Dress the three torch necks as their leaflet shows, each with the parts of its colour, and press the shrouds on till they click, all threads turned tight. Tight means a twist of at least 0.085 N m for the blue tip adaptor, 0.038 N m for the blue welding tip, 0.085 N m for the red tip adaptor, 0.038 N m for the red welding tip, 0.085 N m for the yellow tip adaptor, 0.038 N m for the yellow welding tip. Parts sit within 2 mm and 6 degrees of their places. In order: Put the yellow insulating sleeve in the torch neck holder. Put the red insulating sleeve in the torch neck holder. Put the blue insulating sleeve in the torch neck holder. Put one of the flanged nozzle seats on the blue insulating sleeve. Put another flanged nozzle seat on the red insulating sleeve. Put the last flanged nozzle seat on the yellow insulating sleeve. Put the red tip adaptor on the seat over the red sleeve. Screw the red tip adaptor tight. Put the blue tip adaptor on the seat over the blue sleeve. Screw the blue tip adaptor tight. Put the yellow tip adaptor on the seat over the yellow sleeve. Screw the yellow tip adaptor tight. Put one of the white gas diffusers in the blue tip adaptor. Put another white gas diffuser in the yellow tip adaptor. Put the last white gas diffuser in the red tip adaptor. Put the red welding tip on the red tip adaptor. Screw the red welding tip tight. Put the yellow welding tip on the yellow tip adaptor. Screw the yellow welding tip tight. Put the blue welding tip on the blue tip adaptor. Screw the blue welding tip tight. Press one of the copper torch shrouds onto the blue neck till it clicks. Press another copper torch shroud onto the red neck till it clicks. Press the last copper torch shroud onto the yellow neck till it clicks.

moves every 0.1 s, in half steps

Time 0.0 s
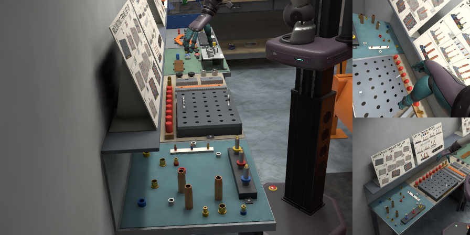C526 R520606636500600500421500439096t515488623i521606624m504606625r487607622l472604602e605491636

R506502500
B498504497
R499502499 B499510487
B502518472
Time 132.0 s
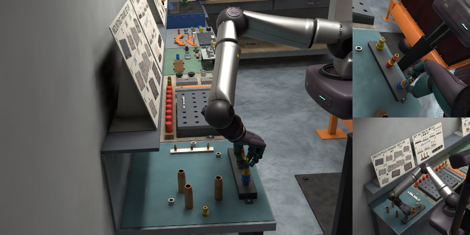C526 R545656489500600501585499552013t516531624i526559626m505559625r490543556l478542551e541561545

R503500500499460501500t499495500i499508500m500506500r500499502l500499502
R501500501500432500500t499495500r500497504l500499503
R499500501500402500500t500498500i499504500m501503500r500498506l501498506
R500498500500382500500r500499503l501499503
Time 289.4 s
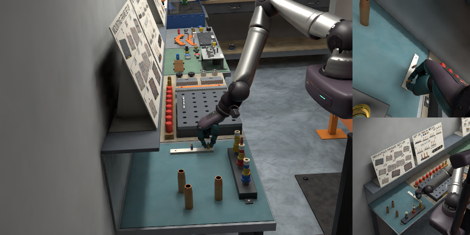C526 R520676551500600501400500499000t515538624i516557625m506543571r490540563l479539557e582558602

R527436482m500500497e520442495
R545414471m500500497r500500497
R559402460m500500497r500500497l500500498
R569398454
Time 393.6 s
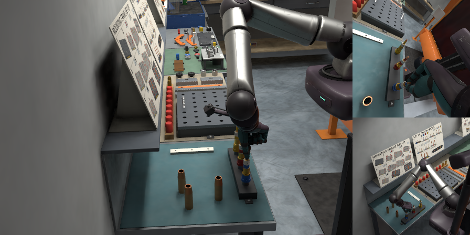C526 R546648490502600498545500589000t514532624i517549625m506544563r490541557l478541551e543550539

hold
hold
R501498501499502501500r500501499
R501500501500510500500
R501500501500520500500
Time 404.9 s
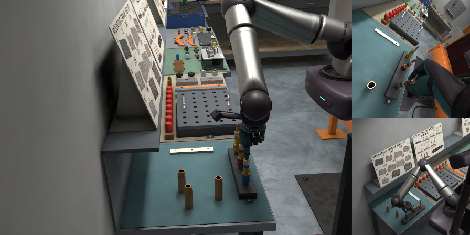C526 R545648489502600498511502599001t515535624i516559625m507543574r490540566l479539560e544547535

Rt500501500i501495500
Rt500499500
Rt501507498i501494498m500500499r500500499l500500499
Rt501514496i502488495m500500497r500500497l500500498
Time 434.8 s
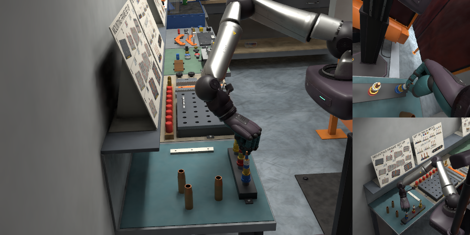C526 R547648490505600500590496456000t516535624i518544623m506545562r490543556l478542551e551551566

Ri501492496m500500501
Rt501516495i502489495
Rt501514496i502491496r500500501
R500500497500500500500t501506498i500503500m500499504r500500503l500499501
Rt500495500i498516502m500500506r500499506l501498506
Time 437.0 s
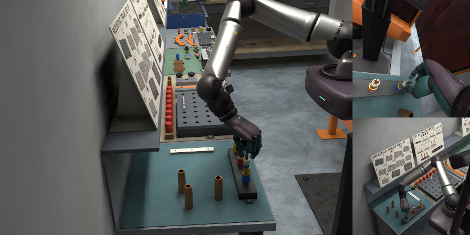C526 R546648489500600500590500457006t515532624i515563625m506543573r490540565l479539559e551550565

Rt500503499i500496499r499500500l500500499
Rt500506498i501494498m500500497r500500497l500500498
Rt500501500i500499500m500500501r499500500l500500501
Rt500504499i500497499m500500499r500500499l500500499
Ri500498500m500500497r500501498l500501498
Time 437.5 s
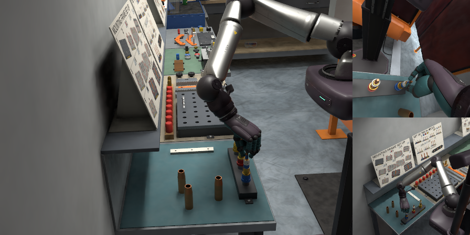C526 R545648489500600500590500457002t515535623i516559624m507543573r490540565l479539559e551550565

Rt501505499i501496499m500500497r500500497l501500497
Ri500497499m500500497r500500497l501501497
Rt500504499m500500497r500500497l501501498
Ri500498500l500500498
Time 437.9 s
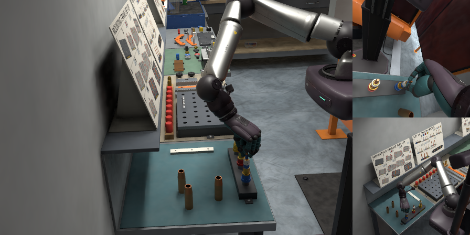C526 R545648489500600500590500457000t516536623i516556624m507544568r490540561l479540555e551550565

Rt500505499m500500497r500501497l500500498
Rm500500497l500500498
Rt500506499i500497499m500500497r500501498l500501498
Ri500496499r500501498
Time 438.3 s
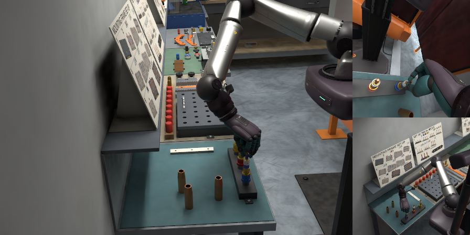C526 R545648489500600500590500457000t515536624i516556624m507544565r490542558l478541552e551550565

Rt500507498m500501498l500501499
Ri501496499r500501498l500501499
Ri501495499
Rm500500499r500501499
Rt500507498
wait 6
Rt501504498i501496498m500500501r500500501l500500501
Rt500496500i501504500m500500502r500499502
Rt498495500i501505500m500500503r500499503l500499502
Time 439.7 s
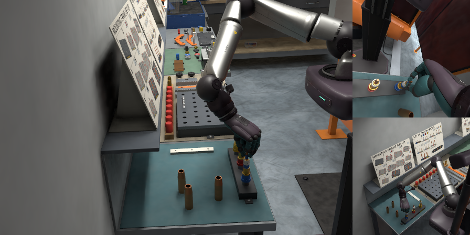C526 R546648489500600500590500457000t516536624i517555624m507545563r490543557l478542552e551550565

Rt495497500i504504500m500500503l501499502
Rt491501500i507499500r500500502l501499502
Rt491505500i509496500m500500502
Rt494506500i506494500r500500501l500500501
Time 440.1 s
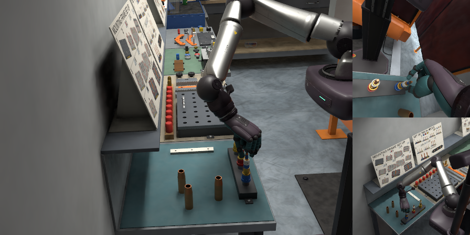C526 R546648489500600500590500457003t507534624i524558625m507545567r490542560l478541554e551550565

Rt500507500i501494500m500500502r500500501l500500501
Rt506509499i496491498r500500501
Rt508509498i494490497r500500501l500500501
Rt509506499i496494498
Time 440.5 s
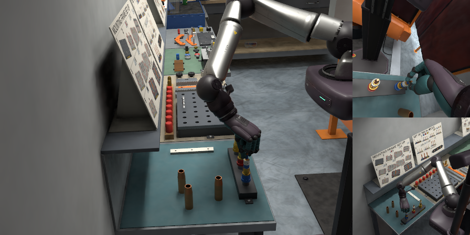C526 R545648489500600500590500457000t507539624i524550624m507545569r490542561l478541555e551550565

Rr500500501
Rt509506499i498496498
R503500500t509507498m500500501
Rt510507497i497496497
Rt510508497i497495497l500500501
Rt511508497
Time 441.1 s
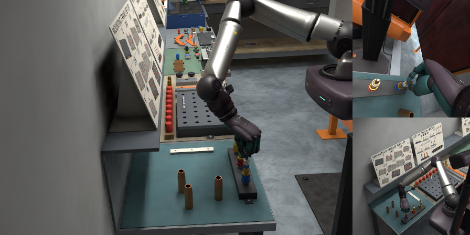C526 R546649489500600500590500457000t508537623i520552624m507545570r490542562l478541556e551550565

Ri498494498
Rt511510497
R500498497499500501500t508499500i498504501
Rt503496500i498508501
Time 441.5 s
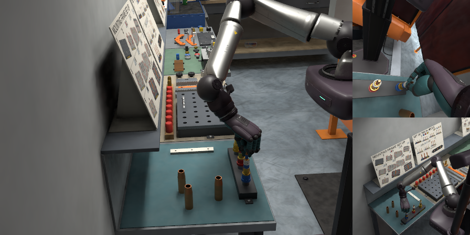C526 R546649490500600500590500457000t518538623i517552624m507545570r490542562l478541556e551550565

Rt500494500
Rt496495500i502505500
Rt492499500i507501500
Rt489503500i510497500
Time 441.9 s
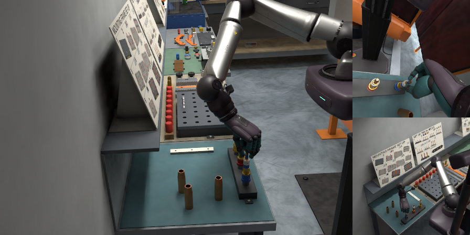C526 R545649489500600500590500457006t514532624i518559625m507545570r490542562l478541556e551550565

Rt490506500i509495500
Rt496507500i503494499
Rt503509499i498492498
Rt508510499i495490498
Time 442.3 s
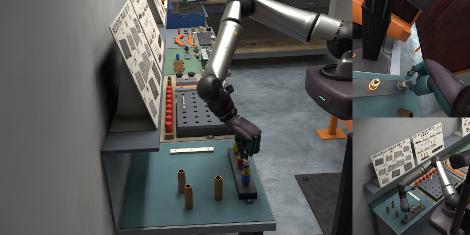C526 R545649489500600500590500457000t506538624i526553624m507545570r490542562l478541556e551550565

Rt509506499i495493498
hold
Rt508505499
Rt509506498i498496498
Rt510507498i498495498
Ri497495497
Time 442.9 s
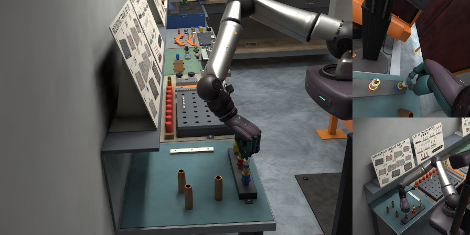C526 R546649489500600500590500457000t508538624i521552624m507545570r490542562l478541556e551550565

Rt511508497
Ri498494497
hold
Rt509509498
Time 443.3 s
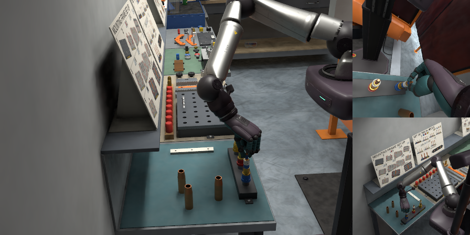C526 R546649489500600500590500457000t509537623i517553624m507545570r490542562l478541556e551550565

Rt509504499i500498499
Rt509498500i499505500
Rt508495500i498507501
hold
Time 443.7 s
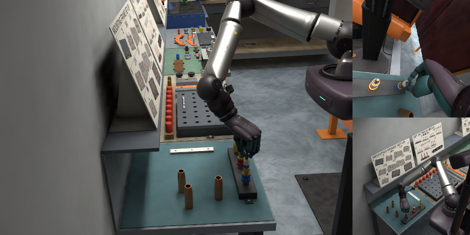C526 R545649489500600500590500457002t516534624i516557624m507545570r490542562l478541556e551550565

Rt500497500i499503500
Rt499499500i501501500
Rt498500500
Rt500501500i500500501
Rt500501500i499501500m500499503r500500502l501499502
Rt500501501m499499504l501499503
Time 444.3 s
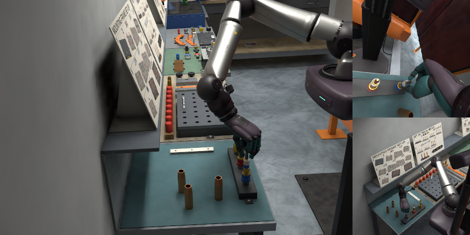C526 R545649489500600500590500457006t516532624i516560625m507545570r490542562l478541556e551550565

Rt499497501i499505500l501499503
Rr499500502
R503496500500498500500m500500501
R501478501500480500500r500499501
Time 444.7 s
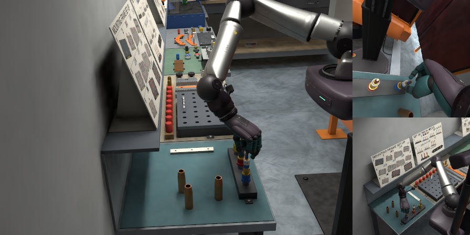C526 R545649489500600500590500457009t515530624i515564625m506544574r490542564l479539560e551550565

R499450499500454500500r500499501
R496442498500424500500
R492452497500400500500r500499501
R490470496501384501500
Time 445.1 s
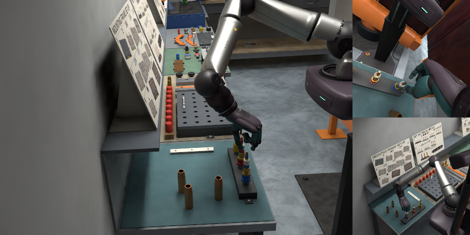C526 R545641489500600499600500492010t515529625i515565625m506544574r490541566l479539560e549548558

R487482495501376501500
R486486494501372501500
R486488494503372500500
R486488494503370500500
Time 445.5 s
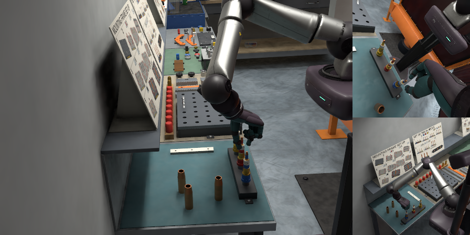C526 R542638488500600499580501559010t515529625i515565625m506544574r490540566l479539560e545547544

R487488495503370500500e497486442
R487488495501370501500
R485488495501370501500
R485490495501370501500
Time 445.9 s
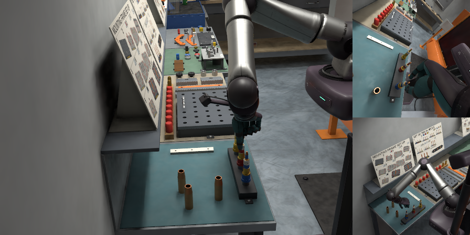C526 R540636487500600499519501598010t515529625i515565625m506544574r490540566l479539560e545544536

R485490495501372501500
R492492497501400501500e512472513
hold
R501496501500476500500
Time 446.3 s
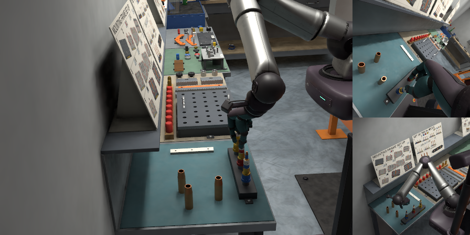C526 R538635486500600500459500591010t515529625i515565625m506544574r490540566l479539560e547539537

hold
R501498501
hold
Ri500501500
Rt500494501i500509502m500500507
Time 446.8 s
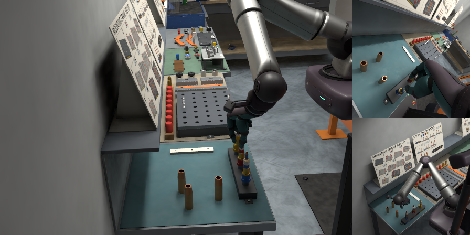C526 R537635486500600500456500590011t515529625i515565625m506544574r490540566l479539560e547539537

Rt500480502i502522502m499505524
Rt500470501i505531501m498529545
Rt501468498i505530497m498551542
Rt500476496i506519497m500555526
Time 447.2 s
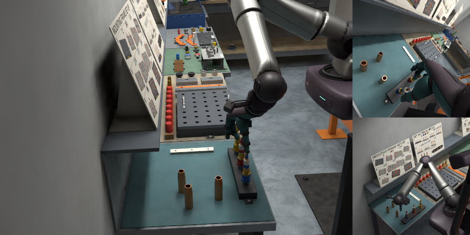C526 R537635486500600500457500590065t515502626i519595627m503568618r490540566l479539560e547539537

Rt500486497i505510497m503532507
Rm502518500
hold
Ri500501500
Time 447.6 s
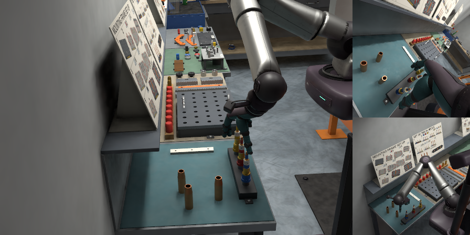C526 R537635486500600500457500590096t515488623i524605624m506606625r490540566l479539560e547539537

hold
R499498501499496501500t500508501i500488501m500491500
R489498497499480501500t500512501i500485501m500488500
R478498494500462500500t500515501i500487500m500488500
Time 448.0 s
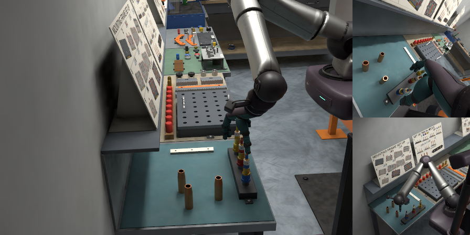C526 R537635485500600500454500589088t515495624i524595626m506599625r490540566l479539560e547538537

R472508491500446500500t500513500i500489500m500488500
R472516491500440500500t500513500i500487500m500488500
R473526492500438500500t500513500i500487500m500488500
R478530494499438501500t500513500i500488500m500488500e501508527
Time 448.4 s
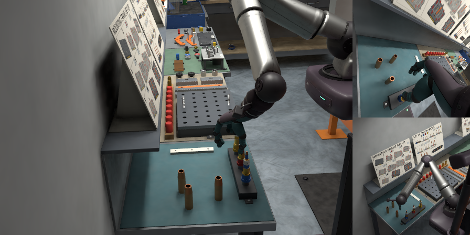C526 R532637484500600500428500570057t515511624i524580625m506584625r490540566l479539560e548537540

R479534492499438501500t500511500i500493500m500488500e499512531
R482536495499438501500t500509500i500495500m500489500
R482536495499436501500t500502500i500496500m500495500
R483536494499436501500t500502500m500497500
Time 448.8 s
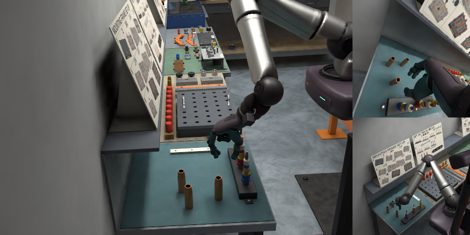C526 R528644482500600500408500539035t515522624i524572625m506571625r490540566l479539560e548539544

R483536494499438501500t500501500r500500499
R485538495500442500500t500501500r500500499e501518535
R485540495500454500500t500502500i500498500m500499500
R485540495500468500500t500501500i499500500r500500501
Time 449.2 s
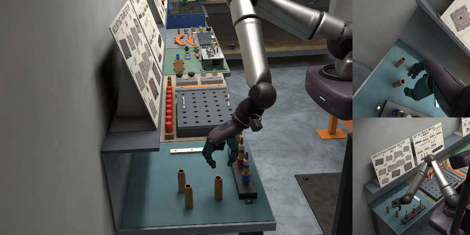C526 R525651481501600500400501504032t515523624i524569625m506570625r490540566l479539560e549541550

R489540497499484501500i500501500
R494536497i500501500
R500530500
R500522500m500501500
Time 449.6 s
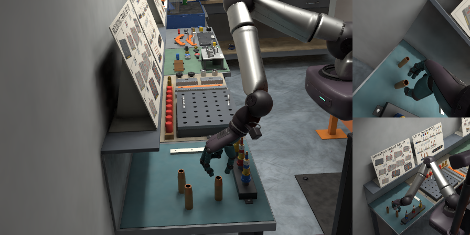C526 R523657480500600500400500499032t515523624i524570625m506570625r490540567l479539560e547546550

R501514501
hold
hold
hold
R501514501
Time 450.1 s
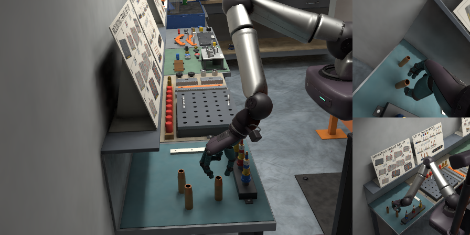C526 R523658480500600500400500499033t515523624i524570625m506571625r490540567l479539560e546548549

R501530501
R501544501e486544497
R501548501
R503544503
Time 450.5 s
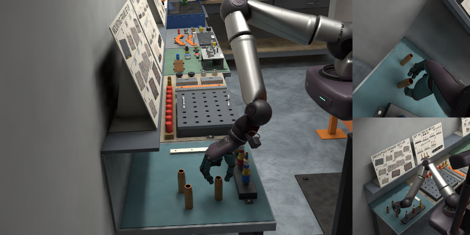C526 R523663480500600500400500499033t515523624i524570625m506571625r490540567l479539560e544553549

R503534503
R501520501
R501510501
hold
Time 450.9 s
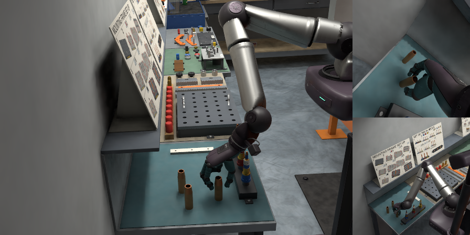C526 R523669480500600500400500499033t515523624i524570625m506571625r490540567l479539560e543557548

hold
hold
Rt500505500i500495500m500495500
hold
Rt500505500i500495500
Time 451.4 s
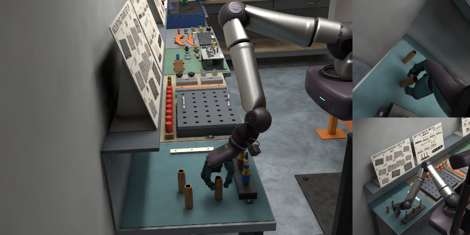C526 R523669481500600500400500500026t515526624i524567625m506567625r490540567l479539560e543557548

Rt500505500i500495500m500495500
Rt500504500i500495500m500495500
Rt500501500i500499500
Rt500502499i500498499m500499499
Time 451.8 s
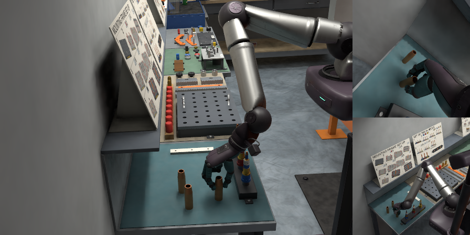C526 R523669481500600500400500500020t515528625i524564626m506563626r490540567l479539560e543557548

Rt501508498i499496499m500498499r500500498l500500499
Rt501514496i499493498m500496498r500500497l500500497
Rt501511497i499494498l501500497
R508484503r500500497
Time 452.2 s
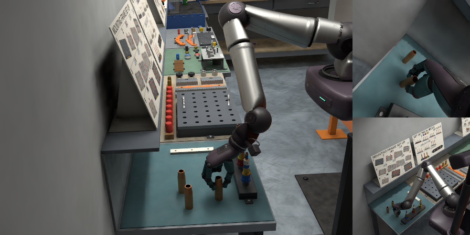C526 R523669481500600500400500499018t515530624i524564625m506563625r490540564l479540557e543557548

R517460506i499494498m500495498r500500497l501501498
R528428512t501510497l500500498e521442519
R541402517r500500497l500500498e532418528
R550386521t501512497i499493498m500494498r500500497l500500498e545402532
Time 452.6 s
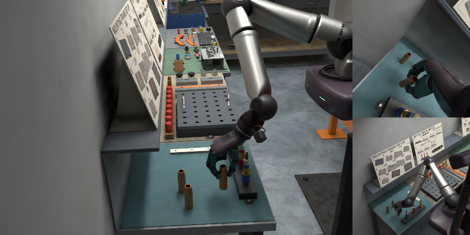C526 R528658482500600499400500500018t515530624i524564625m506563625r490540561l479540555e546549550

R557380523t501513496i499492498l500501498e556392532
R563380526t501514496r500501497l500501498e567390533
R566384526l500501498e576392533
R567396527l500501498e579400530
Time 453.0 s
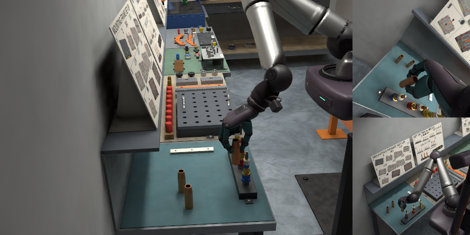C526 R538638486500600499400500500018t515531624i524563625m506563625r490541557l478541552e556531555

R564412527
R550446521t502514496r500501499
R532488513
R514514506
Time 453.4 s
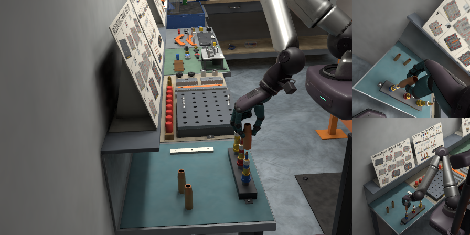C526 R546630489500600500400500500018t515531624i524563625m506563625r490541556l478542551e566520558

R504516502m500493497r499502499
hold
hold
hold
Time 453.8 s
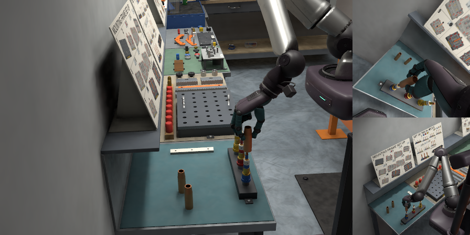C526 R546632489500600500400500500018t515531624i524563625m506563625r490543556l478542551e564522558

hold
R501500501
R501504501499500501500
R501514501
R501528501
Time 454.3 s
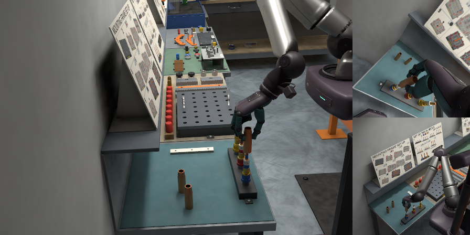C526 R546633489500600499400500499018t515530624i524563625m506563625r490543556l478542551e563523558

R501538501
R501546501e461548491
R501548501e461552491
R503548503e463554491
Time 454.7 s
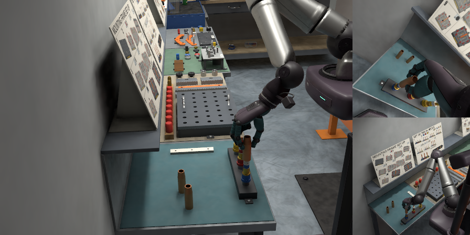C526 R545641489500600499400500500018t515530624i524563625m506563625r490543556l478542551e557530556

R503548500
R504546502
R503540500
R503534503
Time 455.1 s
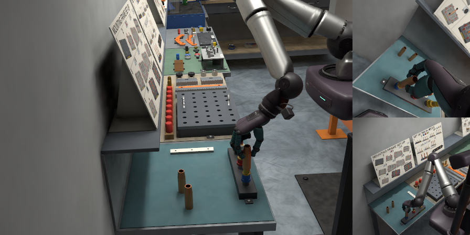C526 R545648489500600499400500499018t515530624i524563625m506563625r490543556l478542551e552537555

R501526501t503514496
R501520501
hold
hold
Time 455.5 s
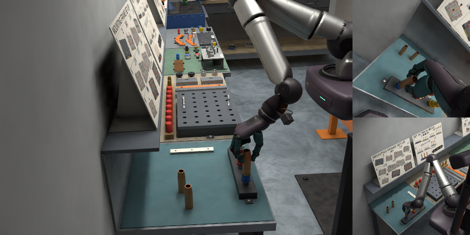C526 R545652489499600499400499499018t516530624i524563625m506562625r490543556l478542551e550541553

hold
R501504501t502517495i498490497m500493497
R501506501t503527490i497485495m499488495r500500501
R501510501t503530488i497484494m499487494
R503512503
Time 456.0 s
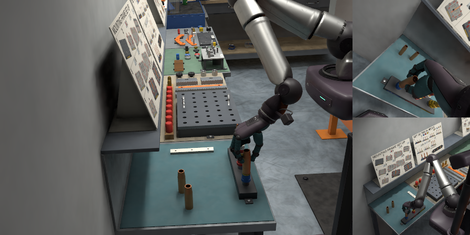C526 R545652489499600499400499499016t516531624i524563625m506562624r490543556l478542551e550541553

R503514503r500500499
hold
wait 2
R504506502
R504500502
